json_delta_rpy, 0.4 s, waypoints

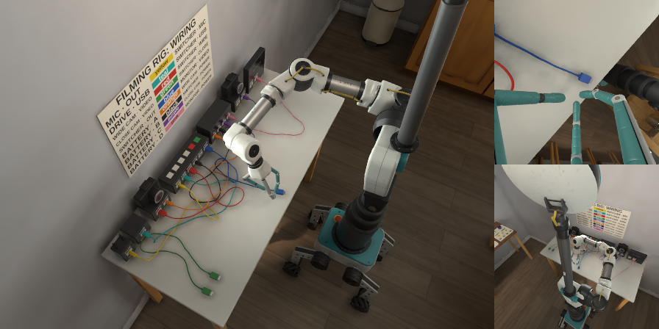R 375 199 55, -37 -7 -93, -91 -16 37, 24, tips 0 -29 167, 12 6 199, -12 6 199. Base. Camera 146 858 1367, 25 -47 -85, -88 -47 0

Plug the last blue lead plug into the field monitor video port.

{"arm": {"position": {"x": 13.5, "y": -36.7, "z": -42.7}, "rotation": {"roll": 0.1, "pitch": 0.1, "yaw": 4.5}, "thumb": {"thumb_x": 0.0, "thumb_y": 0.0, "thumb_z": -0.1}, "index": {"index_x": 0.2, "index_y": -0.8, "index_z": 0.2}, "middle": {"middle_x": -0.6, "middle_y": 0.0, "middle_z": 0.1}}, "base": {"forward": 0.0, "left": -0.1, "turn_left": 0.0}}
